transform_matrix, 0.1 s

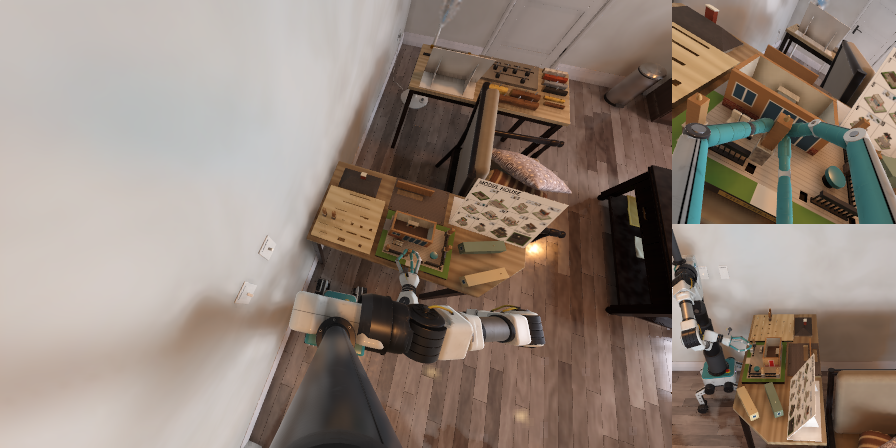R 369 -304 116, 92 -8 -39, -9 -100 -1, 10, tips 0 -19 199, 6 5 197, -7 4 196. Base. Camera 28 0 1212, 35 8 -93, 20 -98 -1
matrix: 0.390 -0.091 0.917 0.369 -0.045 -0.996 -0.079 -0.304 0.920 -0.011 -0.392 0.116; gripper: 0.010; thumb: 0.000 -0.019 0.199; index: 0.006 0.005 0.197; middle: -0.007 0.004 0.196
base: 0.000 0.000 0.000

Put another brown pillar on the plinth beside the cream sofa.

matrix: 0.395 -0.082 0.915 0.369 -0.025 -0.997 -0.078 -0.304 0.918 0.008 -0.396 0.108; gripper: 0.007; thumb: 0.000 0.005 0.190; index: 0.003 -0.012 0.192; middle: -0.004 -0.011 0.192
